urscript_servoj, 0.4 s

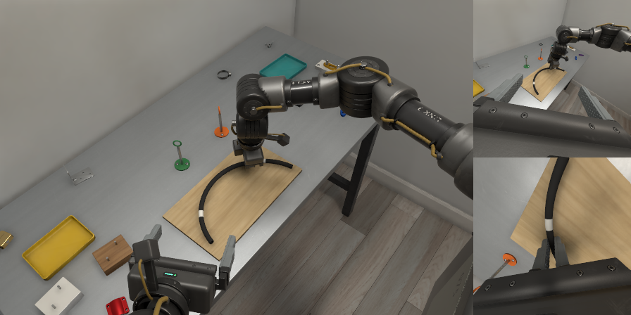R joints 82 31 -94 67 -78 -18 79, 648 -348 826, 18 -18 -97, -70 66 -26, 11. L joints 71 37 -43 135 -65 -16 -69, 476 45 1135, 40 -83 -39, -90 -43 -1, 110. Torso joints 707. Camera 220 241 1688, 41 -51 -76, -81 -59 -4
servoj([1.4356, 0.5364, -1.6341, 1.1691, -1.3601, -0.3144, 1.3813]) # right
rq_move(229) # right
servoj([1.2397, 0.6471, -0.7429, 2.3622, -1.1381, -0.2724, -1.2085]) # left
rq_move(0) # left
set_torso([0.707])

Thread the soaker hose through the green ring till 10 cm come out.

servoj([1.5004, 0.5386, -1.6930, 1.2471, -1.3438, -0.2849, 1.3431]) # right
rq_move(255) # right
servoj([1.2357, 0.6494, -0.7420, 2.3647, -1.1361, -0.2734, -1.2109]) # left
set_torso([0.708])
